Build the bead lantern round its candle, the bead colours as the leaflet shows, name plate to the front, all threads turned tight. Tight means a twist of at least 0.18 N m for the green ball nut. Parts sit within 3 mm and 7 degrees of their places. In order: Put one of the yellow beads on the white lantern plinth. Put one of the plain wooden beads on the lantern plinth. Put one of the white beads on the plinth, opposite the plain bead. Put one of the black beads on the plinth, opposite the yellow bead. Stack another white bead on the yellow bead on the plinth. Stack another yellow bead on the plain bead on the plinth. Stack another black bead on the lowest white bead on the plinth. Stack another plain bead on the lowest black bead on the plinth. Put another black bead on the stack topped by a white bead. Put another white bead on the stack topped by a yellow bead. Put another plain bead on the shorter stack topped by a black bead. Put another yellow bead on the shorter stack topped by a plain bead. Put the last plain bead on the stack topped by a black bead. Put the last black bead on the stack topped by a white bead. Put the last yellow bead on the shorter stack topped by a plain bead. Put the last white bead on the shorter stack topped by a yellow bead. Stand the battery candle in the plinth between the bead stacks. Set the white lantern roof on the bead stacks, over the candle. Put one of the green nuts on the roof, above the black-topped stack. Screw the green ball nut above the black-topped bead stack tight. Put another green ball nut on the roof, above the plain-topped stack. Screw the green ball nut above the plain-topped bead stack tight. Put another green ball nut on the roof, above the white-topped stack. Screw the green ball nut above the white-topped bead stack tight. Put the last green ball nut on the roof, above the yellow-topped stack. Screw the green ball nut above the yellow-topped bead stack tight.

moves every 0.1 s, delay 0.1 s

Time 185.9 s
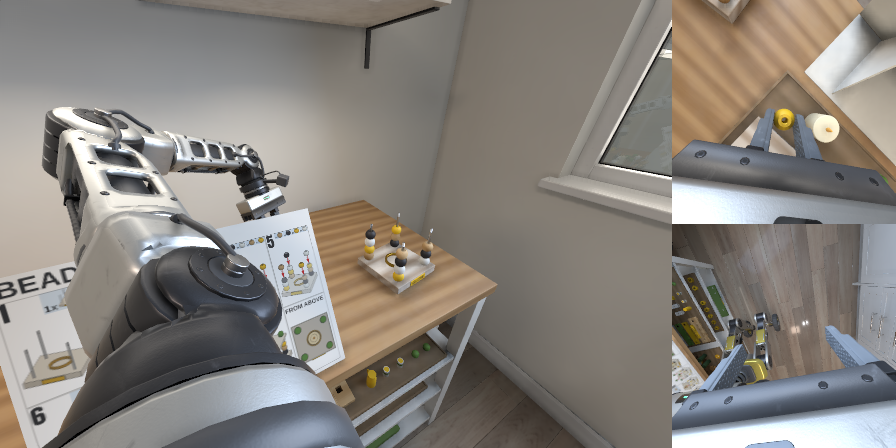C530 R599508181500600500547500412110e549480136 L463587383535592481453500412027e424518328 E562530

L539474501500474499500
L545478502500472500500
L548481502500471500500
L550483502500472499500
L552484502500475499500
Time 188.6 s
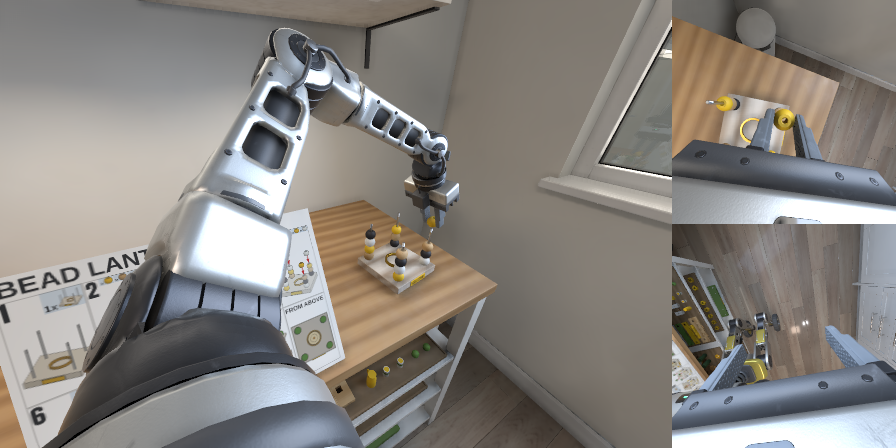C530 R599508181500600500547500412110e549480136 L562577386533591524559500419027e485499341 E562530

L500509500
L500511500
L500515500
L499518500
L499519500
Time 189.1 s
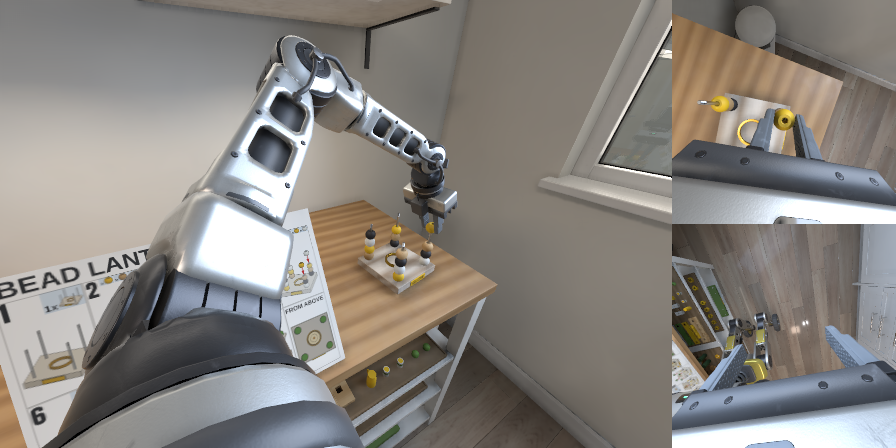C530 R599508181500600500547500412110e549480136 L562583386533591524559500419027e487501342 E562530

L499517500
L499512500
L499508500
hold
hold
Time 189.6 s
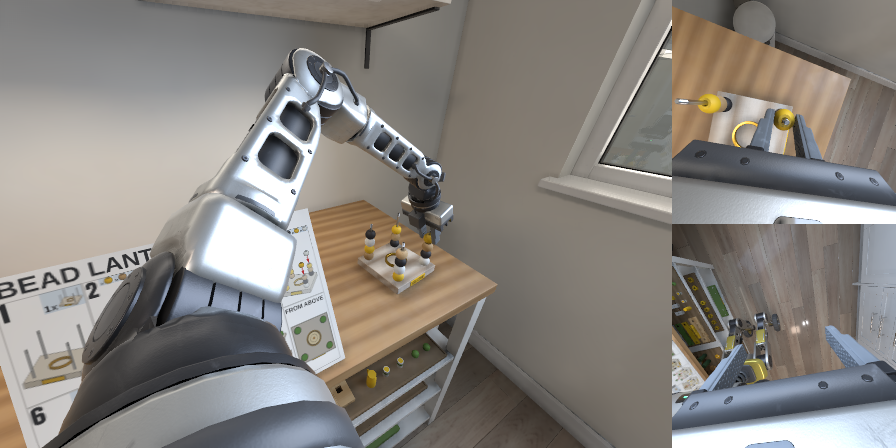C530 R599508181500600500547500412110e549480136 L562590386533591524559500419027e489504343 E562530

hold
L499500500500500500512
hold
hold
hold
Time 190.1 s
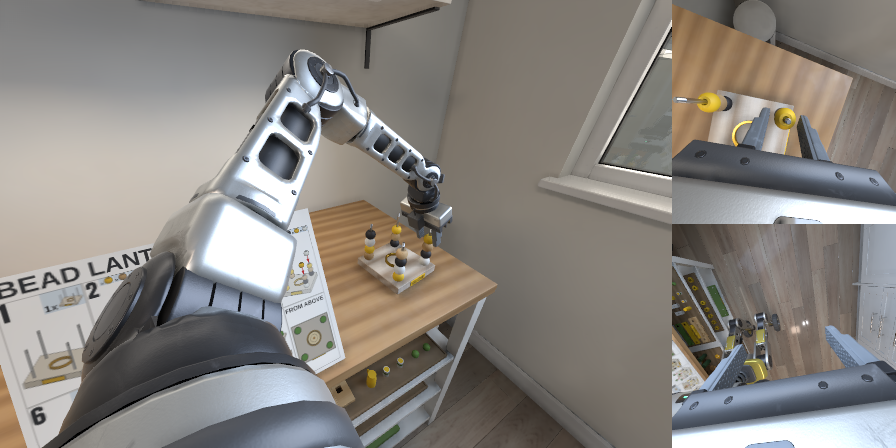C530 R599508181500600500547500412110e549480136 L561590386533591524559500419039e489504343 E562530

L501496500
L501490500
L500478500500499500500
L498465500
L493456501500497500500
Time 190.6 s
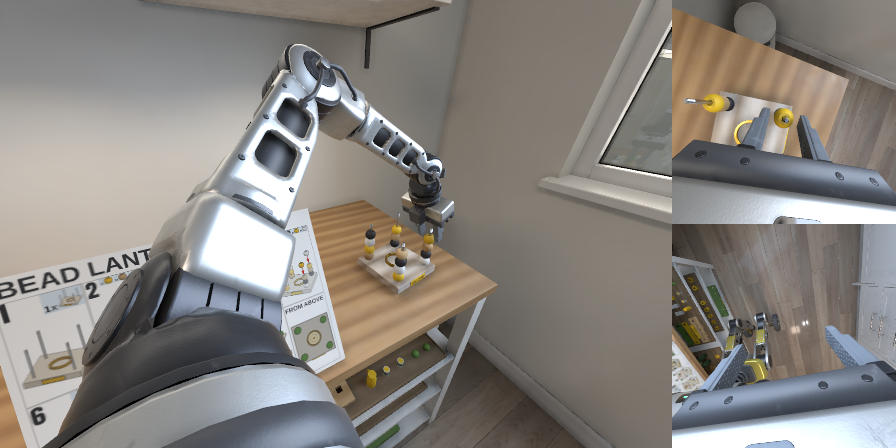C530 R599508181500600500547500412110e549480136 L561583386533591524560500420039e486500341 E562530

L484454503499493500500
L471463505499487500500
L458477508500481501500e470486491
L451490509500478501500e467492493
L448501510500476500500
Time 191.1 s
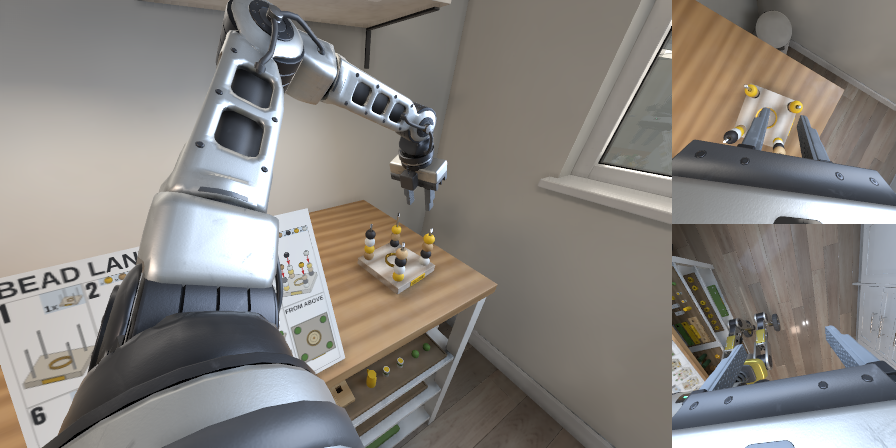C530 R599508181500600500547500412110e549480136 L549564388528591530574500432039e475492337 E562530

L446508510500475500500
L446509509500476501500
L446508509500476501500e477497493
L446508510500475501500e478500494
L445510509500475501500e485497492
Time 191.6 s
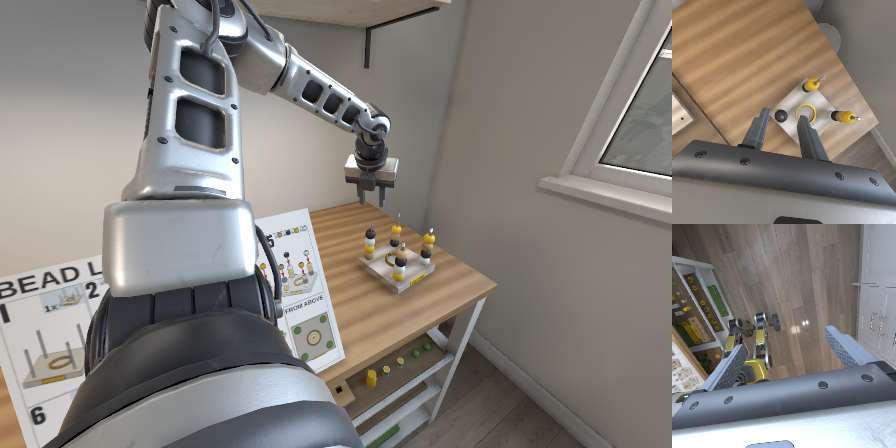C530 R599508181499600500547500412110e549480136 L520567393512591539596500472039e460488332 E562530

L446509509500476501500e490494490
L446508509500476500500e487498494
L446508508500475500500e484503496
L446509506500475501500e489502496
L446509504500474501500
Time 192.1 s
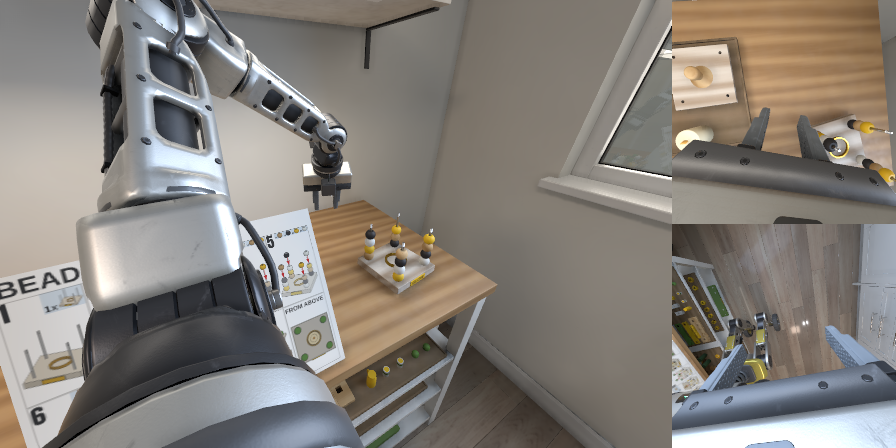C530 R599508181500600500547500412110e549480136 L487572398491592539597499524039e450488327 E562530

L446508501500473501500
L446508497500472501500
L446508494500471500500
L447509490500471500500
L449509486500471501500
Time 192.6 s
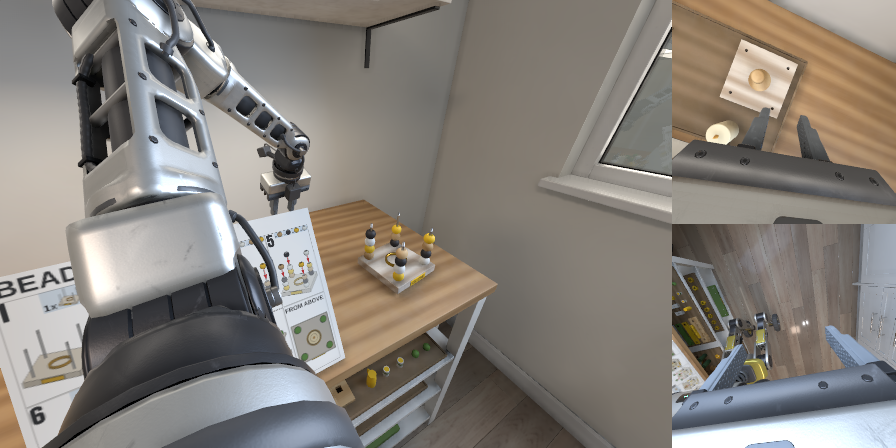C530 R599508181500600500547500412110e549480136 L459576398474591531575500566039e449487326 E562530

L451509484500471501500
L453509480500471500500
L455509477500470500500
L457508474500470501500
L459508471499471501500
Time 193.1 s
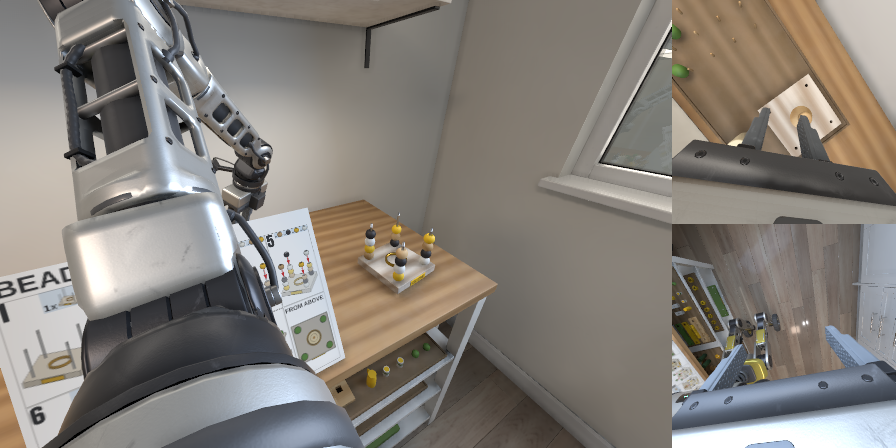C530 R599508181500600500547500412110e549480136 L430582386461591509522499598039e447487325 E562530

L461508468499471500500
L462509464500471500500
L464509462500471500500
L466508460500471500500
L467508457499471500500
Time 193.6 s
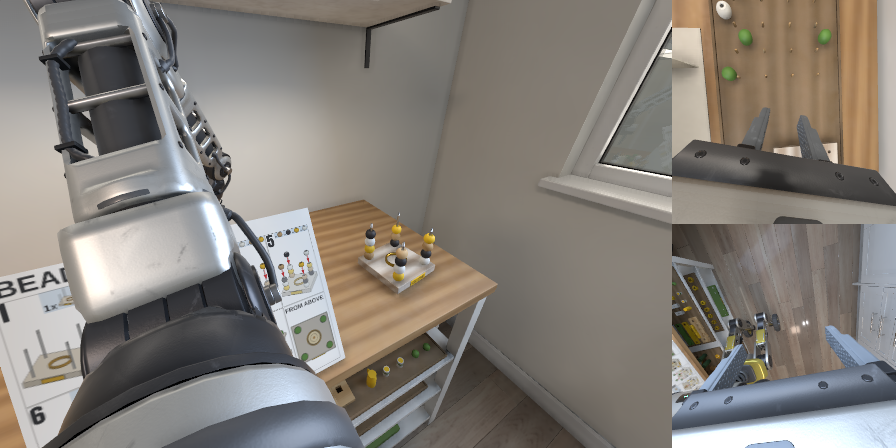C530 R599508181500600500547500412110e549480136 L409587367462592486466500594039e443487323 E562530

L468507456499471500500
L469507456500471501500
L469508456500471501500
L469508456500471500500
L469508456500471500500e478510491
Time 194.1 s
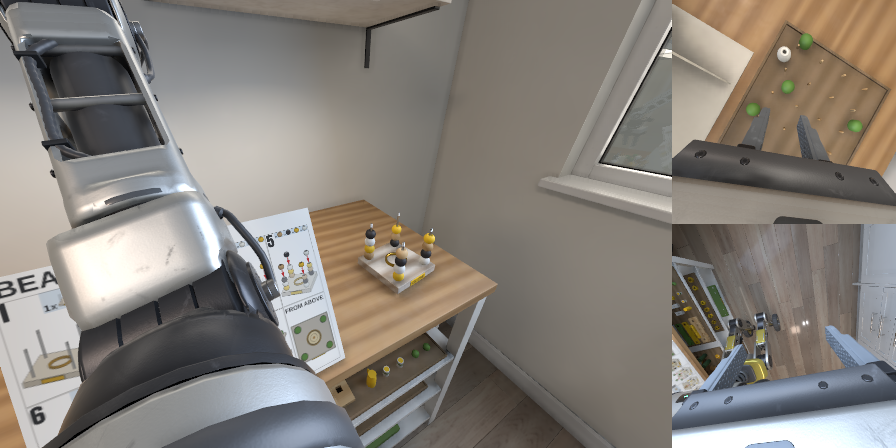C530 R599508181500600500547500412110e549480136 L391591342475591468421500561039e435490320 E562530

L471508459499473500500
L475508463499476500500
L481512472500482500500
L487519482500489500500
L493521491500494501500e489516501
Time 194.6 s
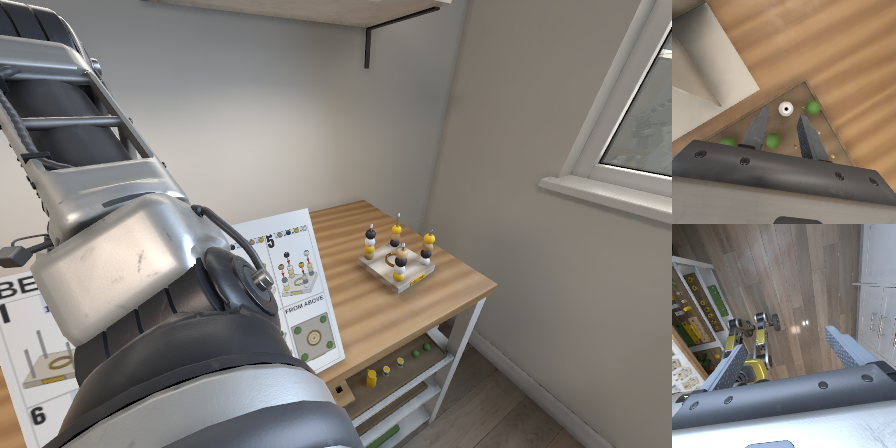C530 R599508181500600500547500412110e549480136 L378596324491591461403500523039e427496317 E562530

L498517497e492511500
L500509499e495506499
hold
hold
L500500501
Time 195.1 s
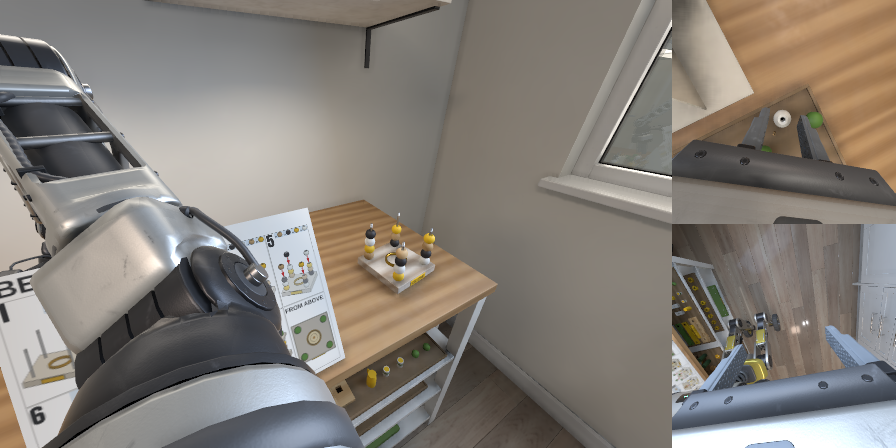C530 R599508181500600500547500412110e549480136 L376603321492591460402500518039e423501316 E562530

hold
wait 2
L500506500
L500513500
L500517501
L499517501
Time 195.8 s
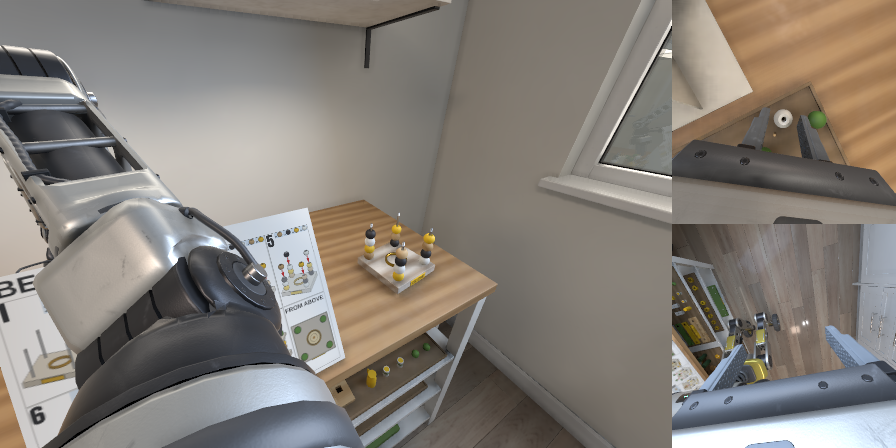C530 R599508181500600500547500412110e549480136 L376607321492591460402500518039e422503317 E562530

L500513501
L500507500500500500473
L500503500
hold
hold
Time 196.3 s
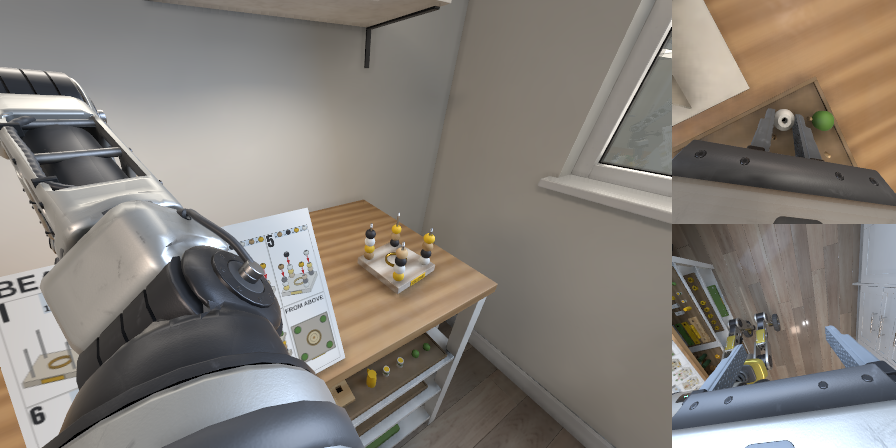C530 R599508181500600500547500412110e549480136 L376612322493591460402500518026e421507319 E562530

L500499499
L500494499
L500486501
L502475503500501500500
L506468506500503499500e509476492
L513470515500509499500e513476495
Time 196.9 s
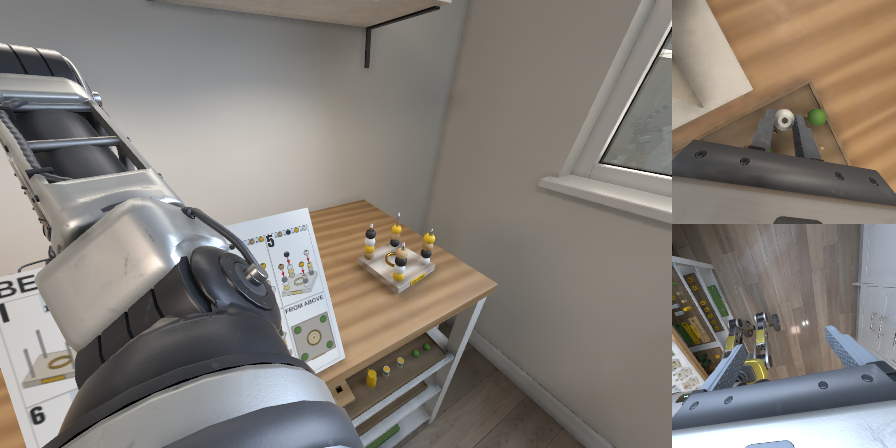C530 R599508181500600500547500412110e549480136 L377604323492591460402500519026e423503318 E562530

L521476525500515500500e519478502
L528482532499518500500e522481506
L531484536500520500500e522484507
L533485538500521500500e521486506
L533485538500522500500
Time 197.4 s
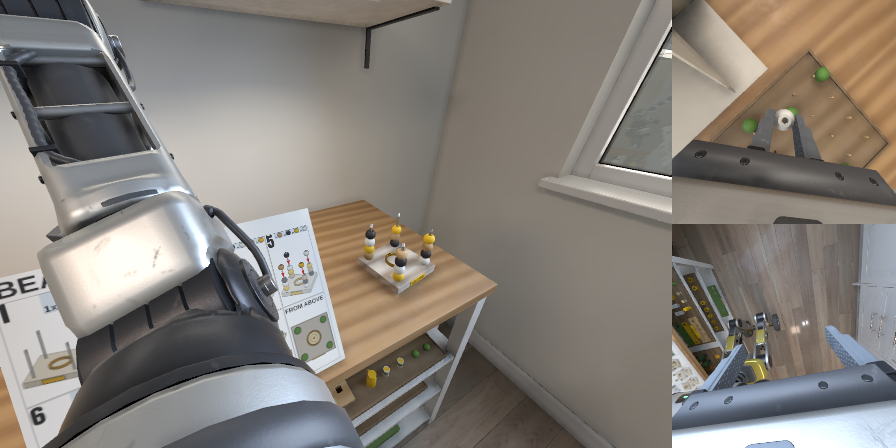C530 R599508181500600500547500412110e549480136 L391592339480591464413500549026e433491319 E562530

L532485538500522499500
L532486538500522499500
L533485539500521500500
L534485538500521500500e512496503
L534485537500522499500
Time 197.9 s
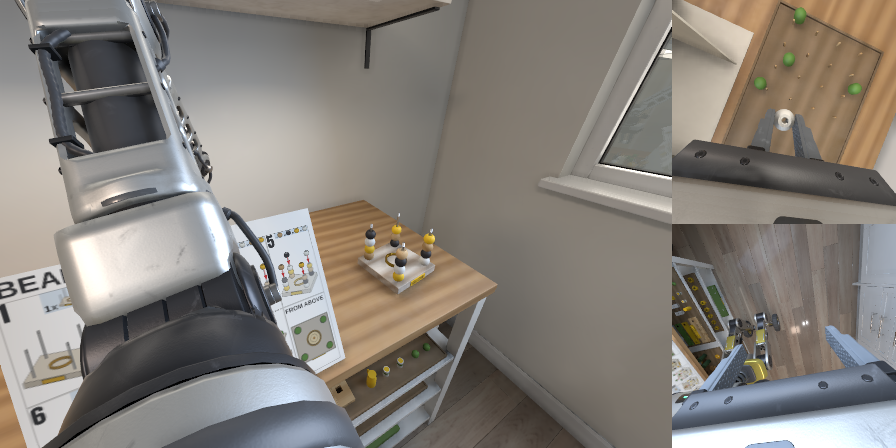C530 R599508181500600500547500412110e549480136 L411583362466591477444500583026e445485322 E562530

L534486537501523499500
L536486535501523500500
L538486533500524500500
L539486532500524500500
L541487531500525500500
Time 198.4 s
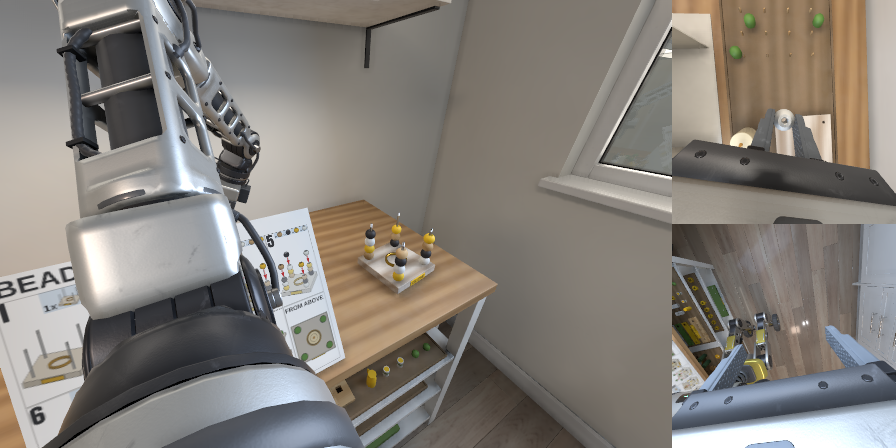C530 R599508181500600500547500412110e549480136 L429575379460591492482500598026e450484324 E562530

L543488528500525499500
L544489526500526499500
L545489525500526500500e500504505
L546490523501526500500e496507506
L547490521501527499500e501505506
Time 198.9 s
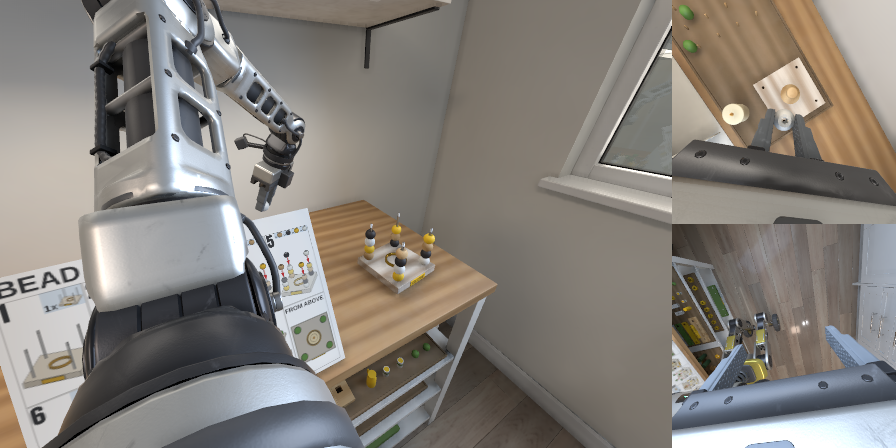C530 R599508181500600500547500412110e549480136 L454569394461591512531501595026e455485327 E562530

L548490518500527499500e507504506
L550491516500527500500e509503507
L551493514500527500500e510504507
L551494511500527499500
L551494509500528499500
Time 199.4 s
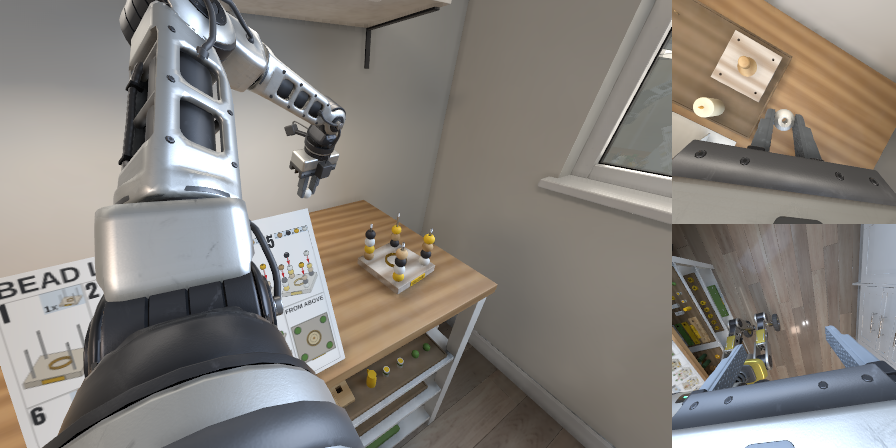C530 R599508181500600500547500412110e549480136 L481564404472591530574501567026e459487331 E562530

L552494507501528499500
L552495505500527499500
L553495504500527500500
L553495503500527500500
L553495502500527499500
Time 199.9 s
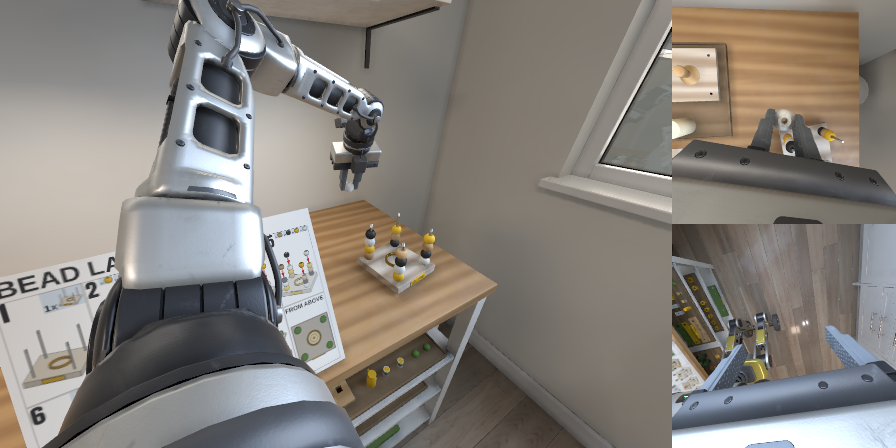C530 R599508181500600500547500412110e549480136 L511561407491591539598501520026e466491335 E562530

L552496502500527499500
L551500503501526499500
L549505502501525499500
L540516501500521499500
L529527501500515499500
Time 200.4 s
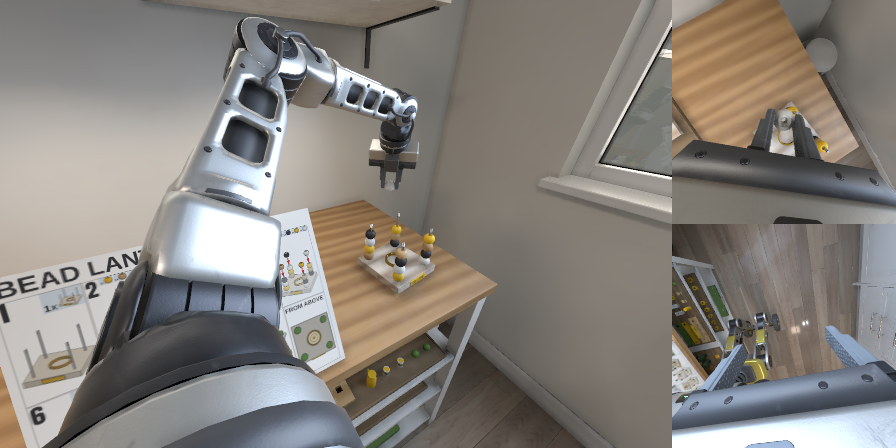C530 R599508181500600500547500412110e549480136 L539561408512591539596500471026e477496340 E562530

L516532502500508500500
L507530501500504500500
L502521500
L500513499
L499506500
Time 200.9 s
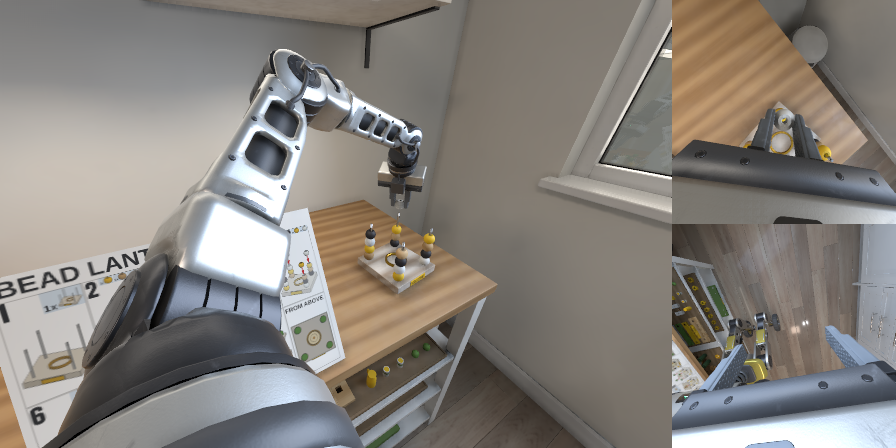C530 R599508181500600500547500412110e549480136 L545576408516591537591500460026e483503343 E562530

hold
hold
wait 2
L501503500
L501507500
L500509500
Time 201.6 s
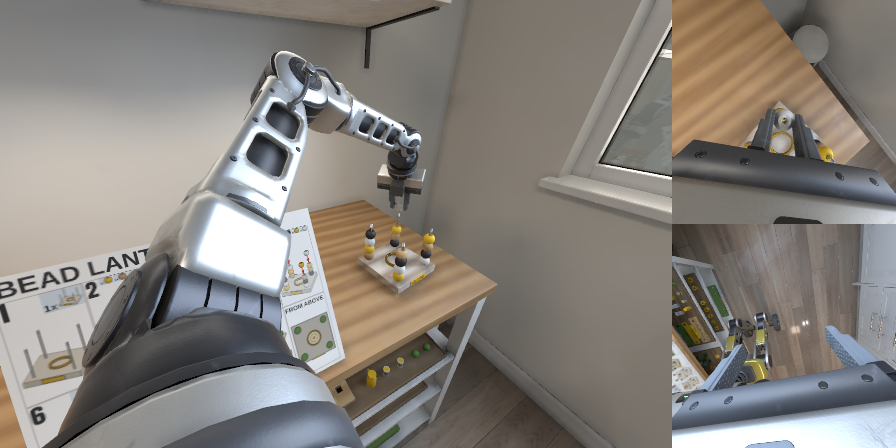C530 R599508181500600500547500412110e549480136 L545577408516591537592500460026e483504344 E562530

L500511500
L500515500
L499520500
L499519500
L499516500
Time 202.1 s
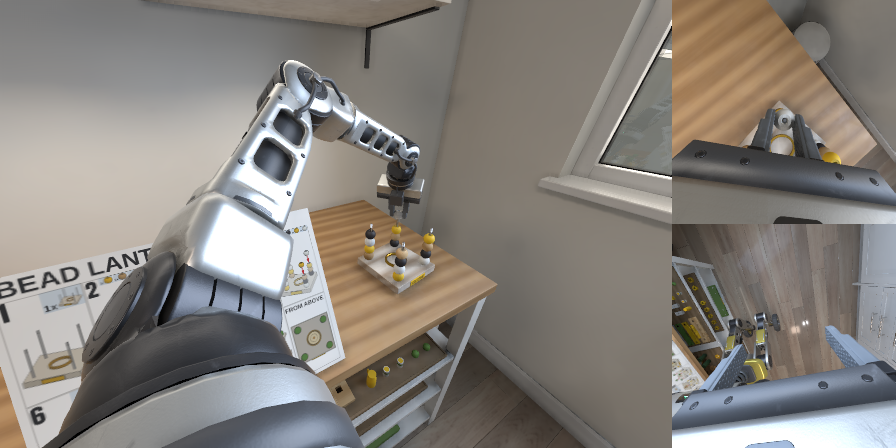C530 R599508181500600500547500412110e549480136 L545584408516591537592500460026e485507345 E562530

L499511500
L500507500
L500504500
hold
hold
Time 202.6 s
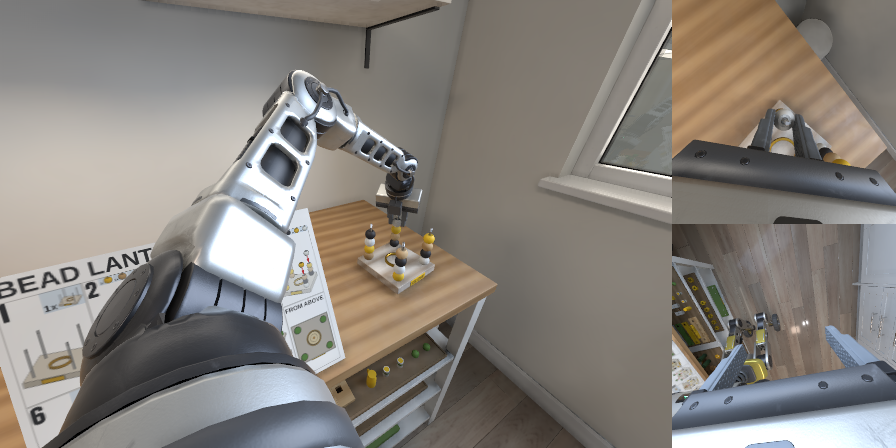C530 R599508181500600500547500412110e549480136 L545590408516591537592500460026e486509345 E562530

L500500500500500500513
hold
hold
hold
L500496500
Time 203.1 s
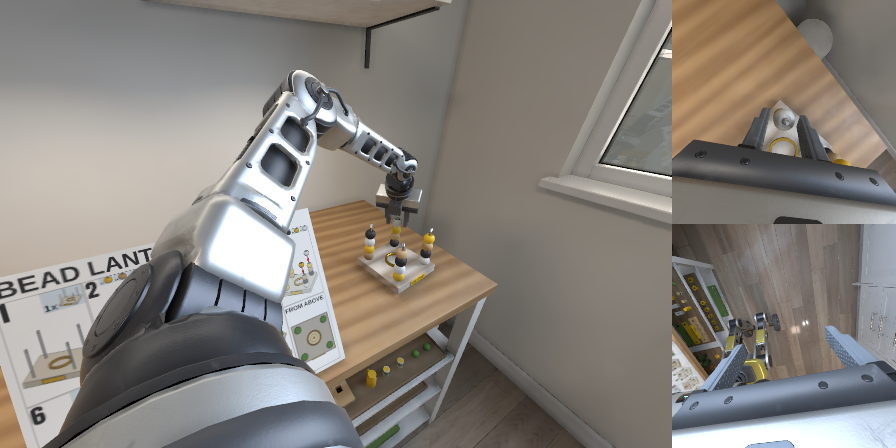C530 R599508181500600500547500412110e549480136 L545590408516591537592500460039e486509345 E562530

L500490500
L498480499500501500500
L495469498500502500500
L487468495499505500527
L475477490498511501500
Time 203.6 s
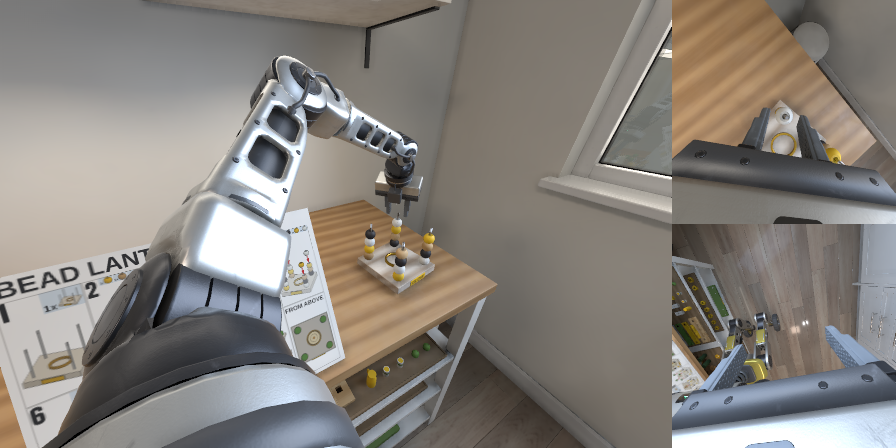C530 R599508181500600500547500412110e549480136 L543579408518591537590500457039e483505344 E562530

L464488486497515502500
L457496483497518503500
L454501481497520503500
L455503480497520503500e451508489
L455504479497519503500e462495483
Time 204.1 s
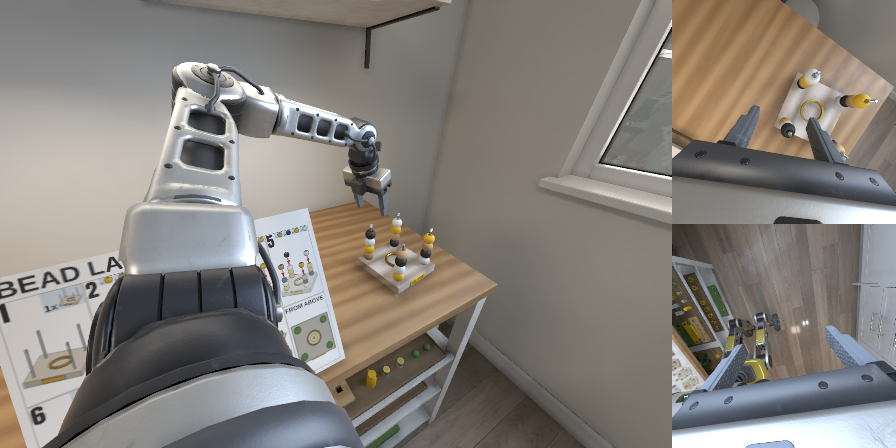C530 R599508181500600500547500412110e550480136 L520575398525594524570500428066e451507341 E562530

L452504479497518504500e465493480
L449504479497518504500e466494478
L448505479497517504500e468496477
L449506478497516504500e471496476
L449506478498515505500
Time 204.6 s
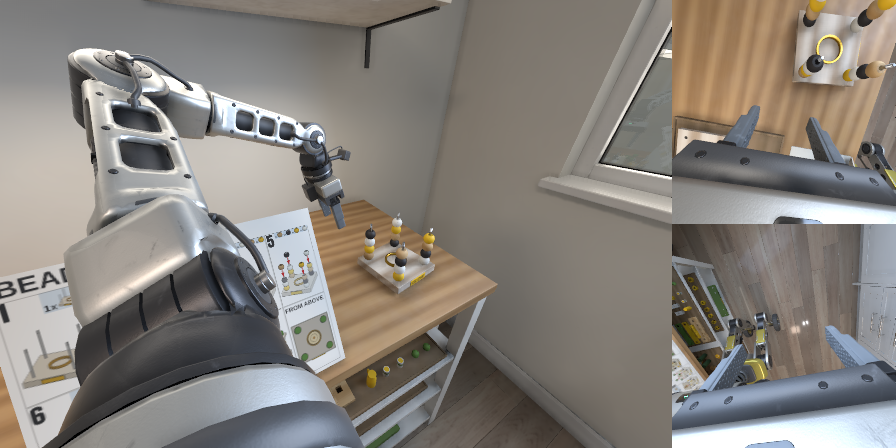C530 R599508181500600500547500412110e549480136 L496577387525596513545500411066e436504331 E562530

L449506478498514505500
L449507478498513505500
L449509478498512505500
L450509478499510505500
L454509479499508504500
